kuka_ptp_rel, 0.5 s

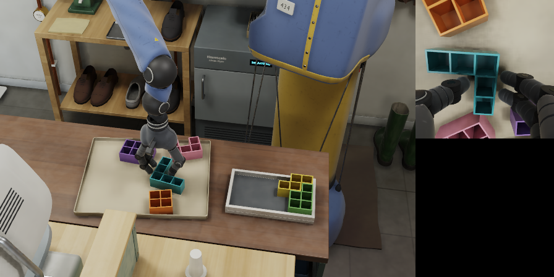R joints 113 28 -127 106 -61 13 -118, 751 -149 43, -1 0 -100, 22 -98 0, 44, tips 0 -34 177, 15 33 178, -15 33 178. Torso joints 698. Base. Camera 1671 592 1266, -62 -39 -68, -53 85 1

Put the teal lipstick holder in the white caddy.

GRIP(16.1)
SET_thumb({thumb_x 0.0, thumb_y 9.1, thumb_z -0.1})
SET_index({index_x 0.0, index_y -9.9, index_z 0.0})
SET_middle({middle_x 0.0, middle_y -11.0, middle_z 0.0})
